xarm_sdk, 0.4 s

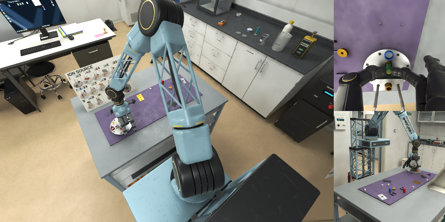R 630 58 53, -6 8 -100, -100 5 6, 6, tips 0 -17 157, 30 98 175, 0 12 159, -30 95 176. Base. Camera 0 158 913, 49 -36 -80, -59 -81 0
arm.set_servo_cartesian([630.5, 57.8, 53.4, 176.4, 4.3, -92.9])
arm.set_gripper_position(34)
arm.move_thumb(0.0, -17.4, 157.0)
arm.move_index(30.3, 98.2, 175.3)
arm.move_middle(0.0, 12.0, 159.2)
arm.move_ring(-30.3, 94.7, 176.1)
base.move(0.0, 0.0, 0.0)

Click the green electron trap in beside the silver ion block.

arm.set_servo_cartesian([630.4, 62.7, 56.8, 176.3, 4.0, -92.0])
arm.set_gripper_position(0)
arm.move_thumb(0.0, -6.8, 151.7)
arm.move_index(30.3, 97.8, 175.4)
arm.move_middle(0.0, -4.5, 148.9)
arm.move_ring(-30.3, 94.5, 176.2)
